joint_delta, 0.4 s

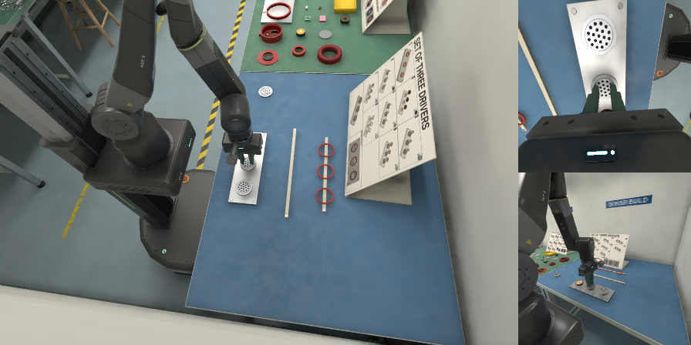R joints -13 41 121 0 17 104, 377 7 47, 1 0 -100, -100 0 -1, 20. Torso joints 493. Base. Camera 551 -449 840, -14 46 -88, 99 13 -9

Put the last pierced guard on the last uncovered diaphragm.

R434473491500537561535 B500500500
